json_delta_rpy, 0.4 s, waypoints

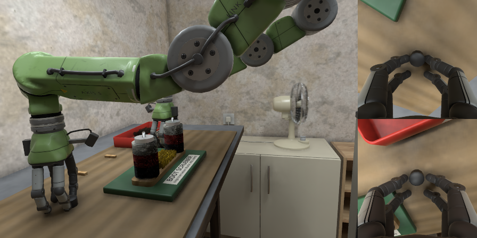R 491 -169 25, 0 0 -100, -29 -96 0, 34, tips 18 -25 147, 18 25 147, -18 20 147, -18 -21 147. L 555 255 24, 0 0 -100, -49 87 0, 27, tips 19 21 147, 18 -22 147, -18 -21 146, -18 22 146. Base. Camera 151 604 267, 34 -92 -18, -94 -34 -6

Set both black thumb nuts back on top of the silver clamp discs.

{"right": {"position": {"x": 0.0, "y": 0.0, "z": 0.1}, "grip": 0.07, "thumb": {"thumb_x": 0.0, "thumb_y": 3.2, "thumb_z": 0.4}, "index": {"index_x": 0.0, "index_y": -6.7, "index_z": -0.7}, "middle": {"middle_x": 0.0, "middle_y": -4.3, "middle_z": 0.1}, "ring": {"ring_x": 0.0, "ring_y": 4.8, "ring_z": 0.1}}, "left": {"position": {"x": 0.3, "y": 0.1, "z": 0.2}, "grip": 0.00, "thumb": {"thumb_x": 0.0, "thumb_y": -18.9, "thumb_z": -6.7}, "index": {"index_x": 0.0, "index_y": 23.8, "index_z": -8.8}, "middle": {"middle_x": 0.0, "middle_y": 22.7, "middle_z": -8.0}, "ring": {"ring_x": 0.0, "ring_y": -22.6, "ring_z": -7.9}}, "base": {"forward": 0.1, "left": 0.0, "turn_left": 0.0}}
